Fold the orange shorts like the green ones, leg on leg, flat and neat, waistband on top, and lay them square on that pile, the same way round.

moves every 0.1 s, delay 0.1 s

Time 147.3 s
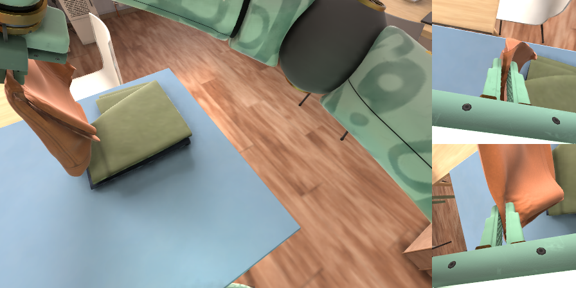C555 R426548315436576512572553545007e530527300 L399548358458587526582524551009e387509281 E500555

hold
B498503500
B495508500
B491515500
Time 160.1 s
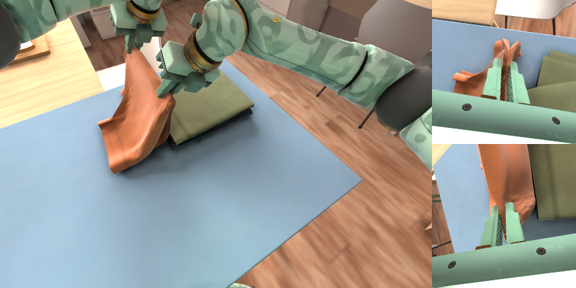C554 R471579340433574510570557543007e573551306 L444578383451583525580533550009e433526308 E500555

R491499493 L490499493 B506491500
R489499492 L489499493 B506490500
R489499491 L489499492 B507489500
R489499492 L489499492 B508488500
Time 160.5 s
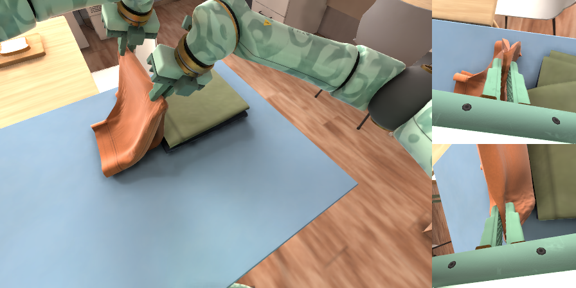C555 R467579337433574510570557543007e570551306 L440579380451583525580533550009e427524307 E500555

R488499492 L488499492 B508487500
R487499491 L487499492 B508487500
R487499489 L487499491 B508487500
R487499490 L486499490 B509486500
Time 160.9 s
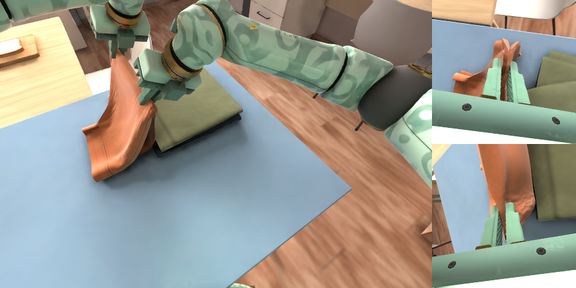C555 R461578334433574510570557543007e566551307 L435578377451583525580533550009e420523305 E500555

R486500490 L485499491 B509486500
R486499490 L486498491 B510486500
R485499490 L485499490 B510485500
R485499490 L485499490 B510485500
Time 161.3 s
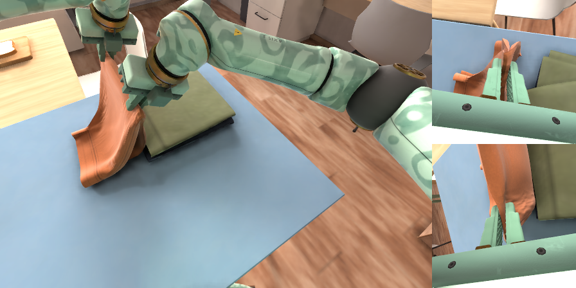C555 R455579330433574510570557543007e561551307 L429578373451583525580533550009e413522303 E500555

R486499489 L485499490 B509485500
R486499489 L485499490 B509485500
R485499489 L484499490 B510485500
R486499490 L485499490 B510485500
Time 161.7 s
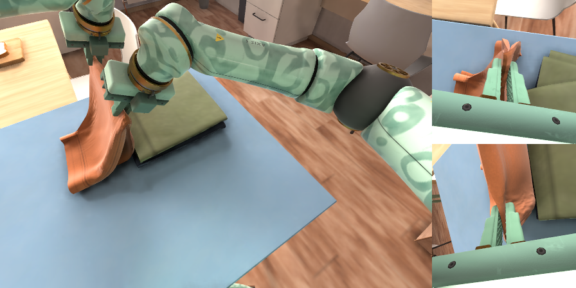C555 R450579327433574510570557543007e556551306 L423578370451583525580533550009e407521300 E500555

R485499490 L485499490 B510485500
R486499489501500500500 L485499490 B509485500
R486498489 L486499490 B509485500
R486499490 L486499491 B509486500
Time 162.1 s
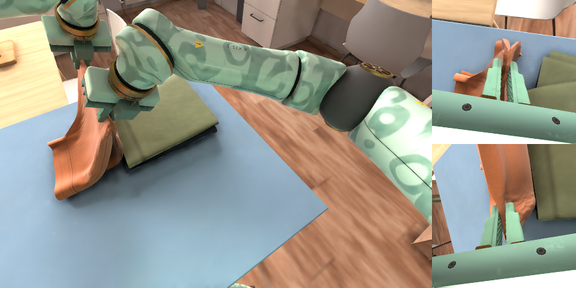C555 R444579323433574510570557543007e550550306 L417578366451583525580533550009e400521296 E500555

R487499491 L486499491 B509486500
R487499491 L486499491 B509487500
R487499491 L487499491 B508487500
R488499491 L488499492 B508488500
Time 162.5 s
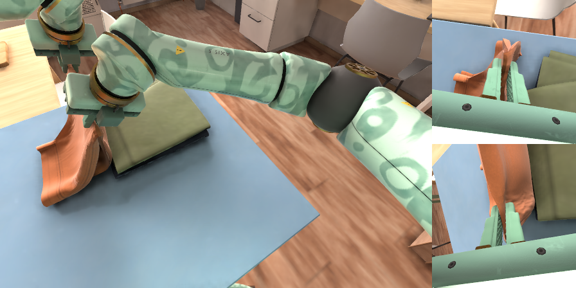C555 R437578319433574510570557543007e544550305 L410578362451583525580533550009e394521291 E500555

R489499491 L488500492 B508488500
R489499491 L489499493 B507489500
R490500493 L489499493 B506489500
R491499493 L490498493 B506490500
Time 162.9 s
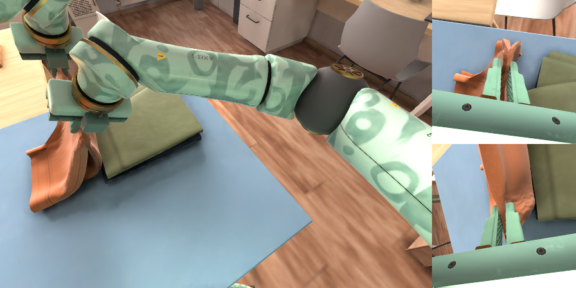C555 R432579316434574510570557543007e540549303 L406579359451583524580533550009e390521288 E500555

R492498493 L491498493 B506491500
R492499494 L492499495 B506492500
R492499494 L492500495 B505492500
R494499495 L494499496 B504493500
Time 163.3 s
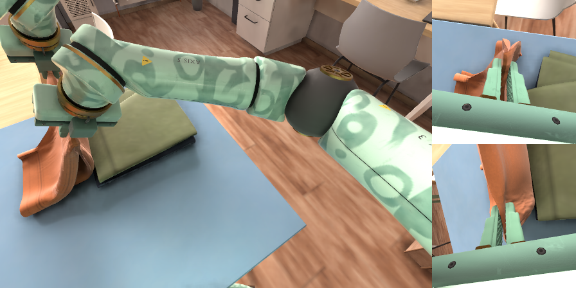C555 R429579313434574510570557543007e536549302 L402578356451584525580533550009e387521285 E500555

R495499495 L495499496 B503494500
R496499496 L495499496 B503495500
R496499497 L495500497 B503496500
R498499497 L497499498 B502497500
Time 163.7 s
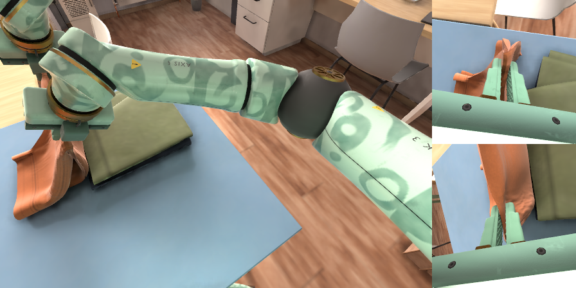C554 R426579312434574510570557543007e534549302 L400578355451583525580533550009e385521284 E500555

R499499498
hold
L499499499
R500499499
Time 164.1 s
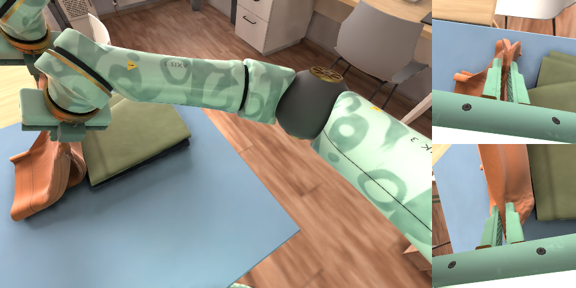C554 R426579312433574510570557543007e533549302 L399578355451583525580533550009e384521283 E500555

hold
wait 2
R503499501 L503499501
R507499503 L507499503500500501500
R509499505 L509499505
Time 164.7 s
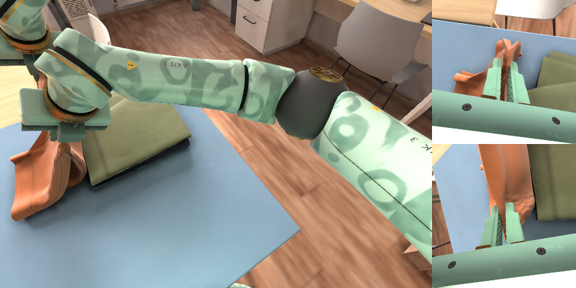C554 R426579312434574510570557543007e535549302 L400579355451583524580533550009e385521284 E500555

R510500505 L510500506500500501500
R511500505 L511500506499500502500
R512500506 L512500507
R513499508 L512499508499500502500
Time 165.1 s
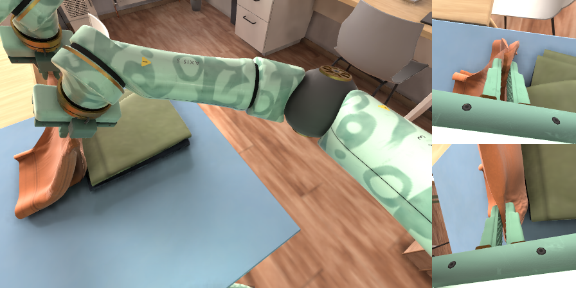C555 R430579315433574511570557543007e539549303 L404579357449583523579535550009e390521288 E500555

R513499507 L513500508
R514500507 L514500508499501502500
R515501508499499500500 L514500508499501503500
R515501508 L515500508499500503500
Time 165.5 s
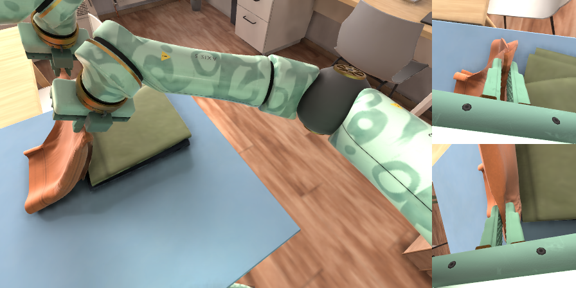C555 R436579318433574511570557543007e544550305 L409579361447582522579538549009e396520293 E500555

R515500508 L515501509499500502500
R515501508500500501500 L515501509499500502500
R516501509 L515501509499500503500
R516502509499500501500 L516502509499500504500
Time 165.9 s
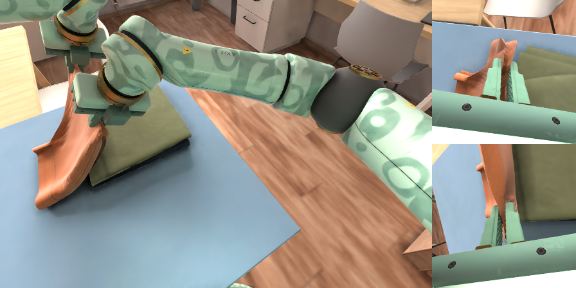C555 R442580322433573510569558544007e550551305 L415580365444580520577542548009e404521298 E500555

R516503509498500502500 L516503509498500504500
R515504508498500502500 L515503509498501503500
R515503508498500503500 L515503509498501503500
R514503508 L514503508499500503500
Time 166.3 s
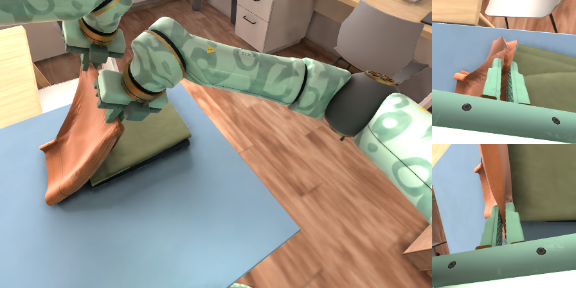C555 R448581326431572508568560542007e556554305 L422581369440578518575547547009e414522303 E500555

R514504508498500502500 L514504508499500503500
R513504507498500503500 L513504508
R513505507 L512505507499500502500
R512505506499500502500 L511505507
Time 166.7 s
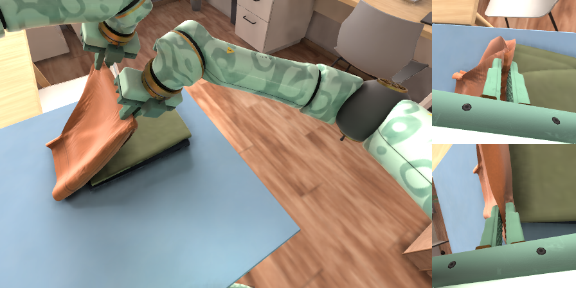C555 R454584329428569507565564541007e562557305 L427584372438576516573550546009e422524306 E500555

R511505506499500502500 L511505506
R510505505498500503500 L510505506500501501500
R509505505 L509504505
R508504504499500502500 L508504504500500501500
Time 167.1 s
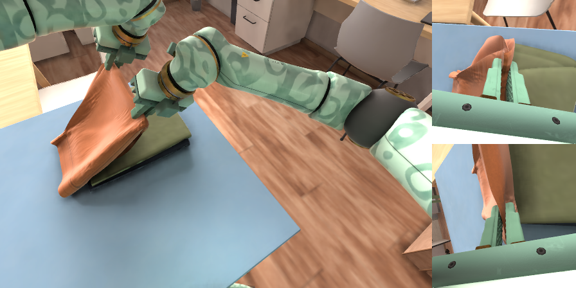C555 R458586332426567506563567539007e566560304 L432586375436575516572552545009e429527308 E500555

R507503503499500502500 L506503504500500501500
R505502502 L504502502
hold
hold
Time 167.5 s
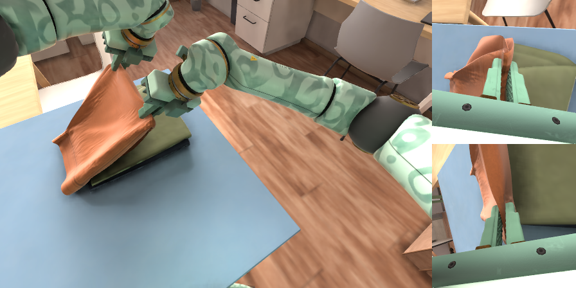C555 R460588333425566505562568539007e567562303 L434588376435575515572553545009e432529308 E500555

hold
hold
hold
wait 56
R503501500 L502501501
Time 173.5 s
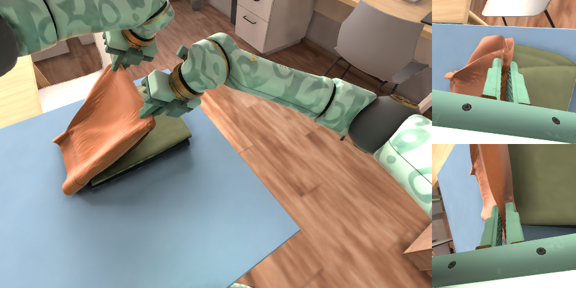C555 R460588333425566505562568539007e568562303 L434588376435575515572553545009e432529308 E500555

R506503502499500501500 L505503503500500499500
R508505504 L507505504501500499500
R509506505499500501500 L508505505502501499500
R509507504499499501500 L508506505502501499500
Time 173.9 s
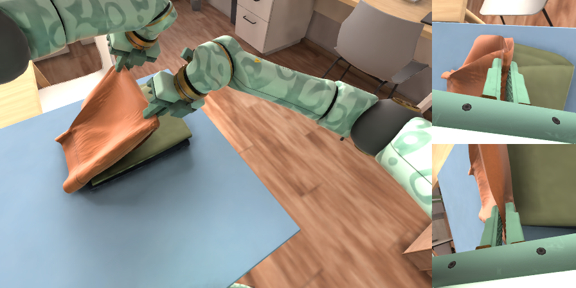C555 R463589335424565504562569538007e569563303 L436589378436575516572552545009e434531308 E500555

R509508504499500501500 L508507505
R509509505499500501500 L509509506502501499500
R510510506 L509509506502501498500
R510510505500500501500 L509510506502501498500
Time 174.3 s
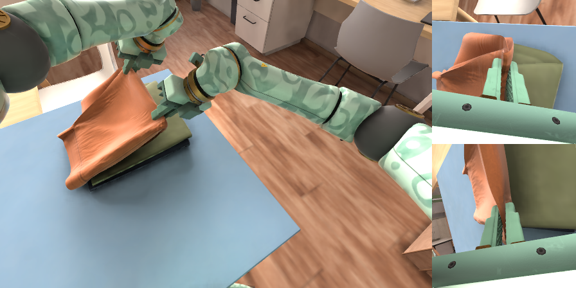C555 R466593337423564503560570537007e571565301 L439593380438576518574550546009e438534309 E500555

R510510505 L508510505502500499500
R509511504 L508511505502501499500
R508511504 L508511505503501499500
R508511504 L507512504
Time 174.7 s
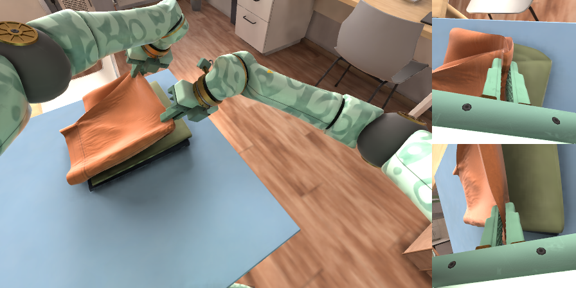C555 R470599339423563503560571538007e574568300 L443598382440577520575547547009e443539309 E500555

R507511503 L506511503502500499500
R506511503 L505510503502501498500
R505511502 L504510503502501498500
R504509501 L502509502502500498500
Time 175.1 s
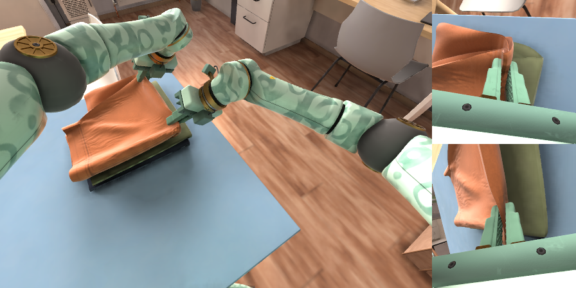C555 R473604341423563503560571538007e575571299 L445603384441578522576544547009e446543308 E500555

R503507501 L503507501501500498500
R502504500 L501503501
hold
hold
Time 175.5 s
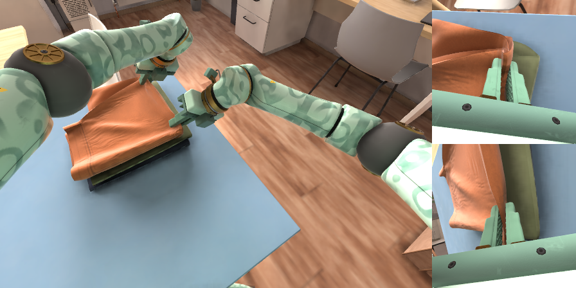C554 R473606341423563503560571538007e575572298 L446605384443579523577542548009e447544308 E500555

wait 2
R503499501500500499500 L501499501502500499500
R504498501 L503498502503500498500
R505496502 L504497502503500497500
R506495502 L506497502502500497500
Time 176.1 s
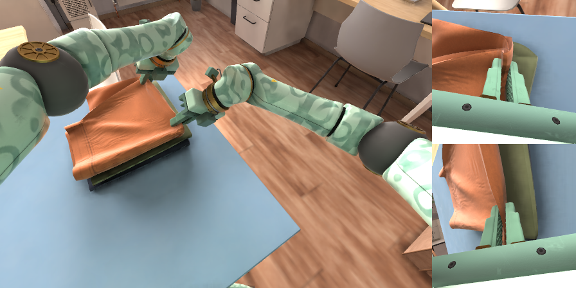C555 R474605342423564503560571537007e575571298 L447605385444579525578539549009e445543308 E500555

R506495502 L505497503502500497500
R505496501 L504497502
L502498501501501499500
hold
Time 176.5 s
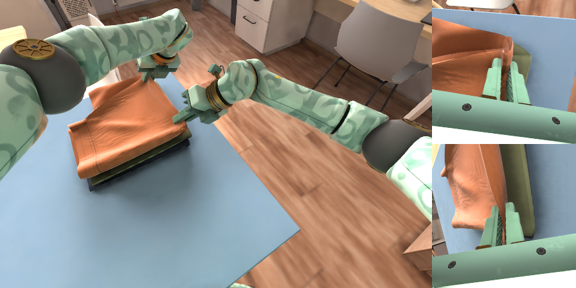C555 R476604343423564504560571537007e577570298 L448604385447581526579536549009e445543309 E500555

hold
R501499500 L500499500
hold
R501499499500500500523 L500499500500499500525
hold
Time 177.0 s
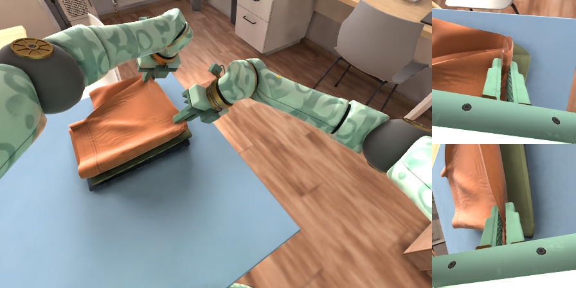C555 R476604343423564503560571538007e577570298 L448604386447581526579536549009e445543309 E500555

hold
hold
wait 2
R500499500
R502498501 L502498501501500498500
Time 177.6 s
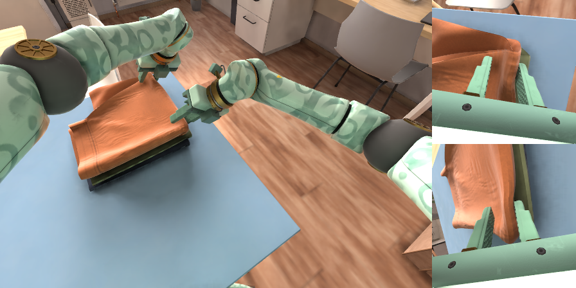C555 R476604343423564503560571537030e577570298 L448604386447581526579536550034e446543308 E500555

R504498502 L504497502502500496500
R506497503 L506496503503500495500
R507497504 L507496504504500494500
R508496505 L508496505504500494500
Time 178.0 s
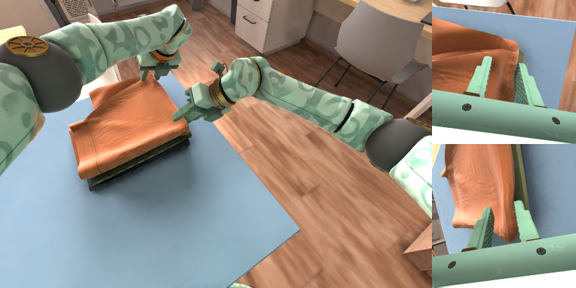C555 R478603344423564503560571538030e578569298 L451603387452583529581529551034e443542309 E500555

R509497505501500499500 L508496505504500493500
R509497505 L509496504504500493500
R508497504501500498500 L507495504504500494500
R507497504502500497500 L506496504504500495500e495495500
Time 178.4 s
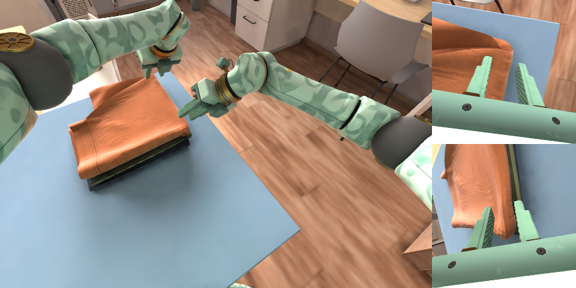C555 R482602346424565504561570538030e579568299 L454602389459585533583519552034e441541309 E500555

R505497503502500497500 L505497503503500496500
R503498502 L503498501
hold
hold
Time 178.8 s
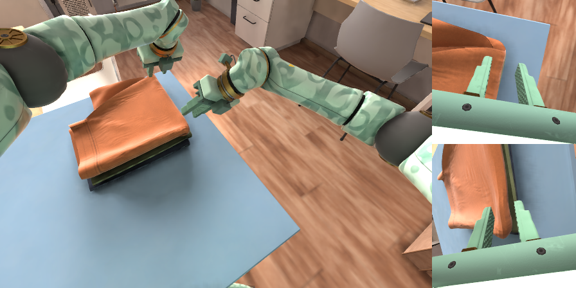C555 R484601348426567505563567539030e580566299 L455601390463586536584514553034e440540309 E500555

hold
R504493499501500499540 L500492498501500499540
R508486500501501498540 L500484497501501499540
R511480500501501498540 L498478496501501499540
R512479500502500498540 L498477494501500499540
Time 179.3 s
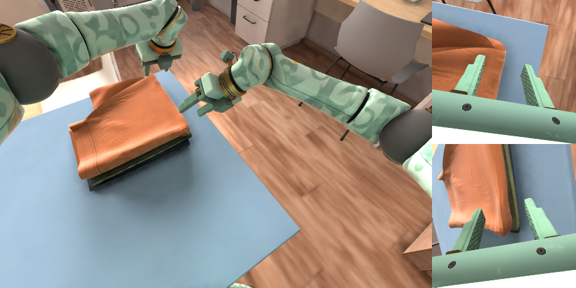C555 R486598348427568506565565539070e583563300 L456597390464586537584513552074e436537309 E500555

R512478498502500497500 L496477493501500499534
R510476496502500497500 L495475492501500498500
R507475493502500496500 L494474489
R505474490503500496500 L492474486500500498500
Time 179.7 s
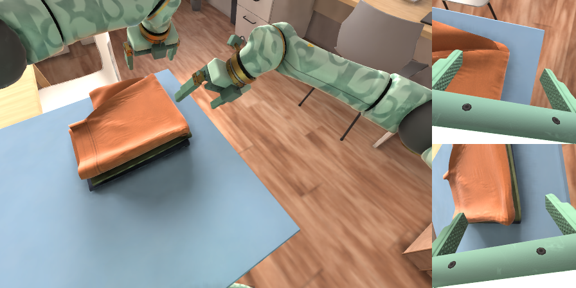C555 R490589347430571509567561541110e587557300 L454587387466586538584510553110e428529308 E500555

R503473487504500495500 L489473483500500498500
R503472485504500495500 L485472479500500497500
R502472482504500494500 L482473476500500497500
R501473481505501494500 L480474473500500497500
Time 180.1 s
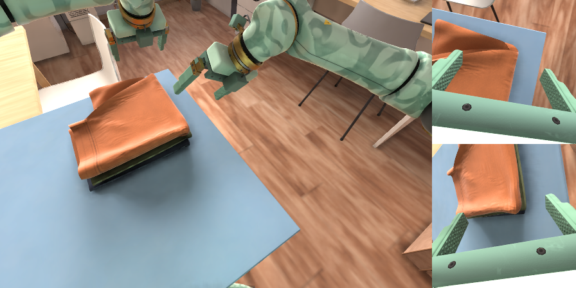C555 R492577341435575513571554544110e590548301 L449576379469587539585507552110e415522303 E500555

R500474481505501495500 L479476472500499497500
R499476482505500495500 L478478471500499497500
R498478482504500495500 L478481471499500498500
R497479482504500495500 L478484470499500498500
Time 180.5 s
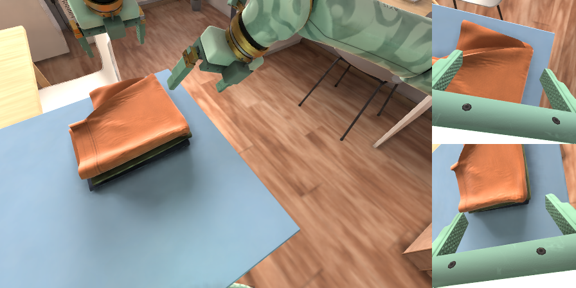C555 R492567334442579519576545547110e590539302 L440567368473588539585503553110e401516295 E500555

R496480483504500495500 L478486470499500498500
R495482483504500496500 L477486470499500498500
R494483484503501496500 L476487469
R494485484503500496500 L477489469499499499500
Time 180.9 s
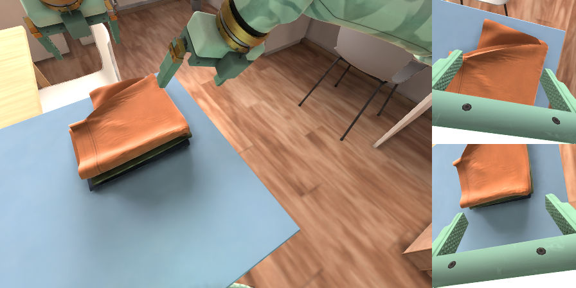C555 R490560328446581524579538549110e589533303 L432561357475589539585501552110e392514288 E500555

R493486484503500497500 L477491470498499498500
R492488485503500497500 L478492472
R492489486502500497500 L479494474499500499500
R493491487502500497500 L480495475499500499500
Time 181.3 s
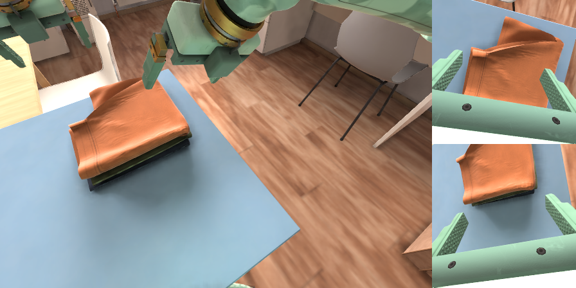C555 R487554321451583528581531550110e583525304 L421557344477590537585500553110e379515274 E500555

R494492489502500498500 L482496477
R494494491502500499500 L486497480
R496496494 L492498488499500500500
hold
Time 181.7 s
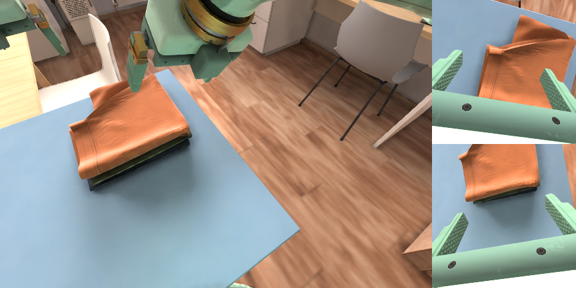C554 R484551317453583530582528551110e580521304 L414556335478590537585499553110e374517266 E500555

hold
hold
hold
hold
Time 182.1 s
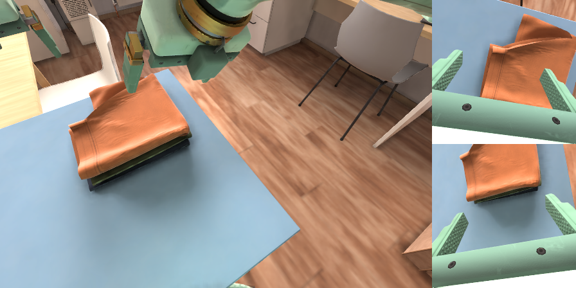C555 R484551317453583530581528551110e580521304 L414556335478591536585500553110e374516266 E500555

hold
hold
R500499500
hold
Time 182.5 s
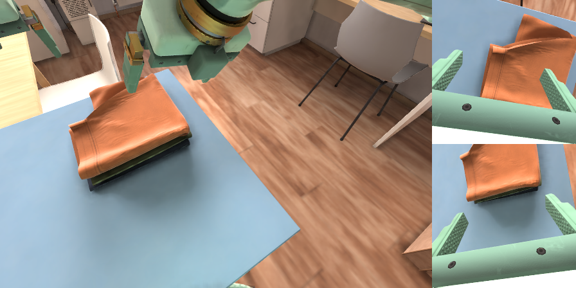C555 R484551317453583530581528551110e580521304 L414556335478591536585500553110e374516266 E500555

hold
hold
hold
hold
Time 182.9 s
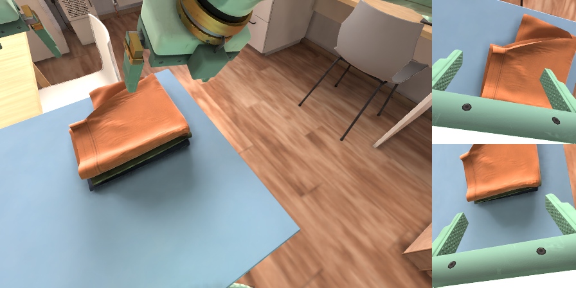C555 R484551317453583530581528551110e580521304 L414556335478591536585500553110e374516266 E500555

done
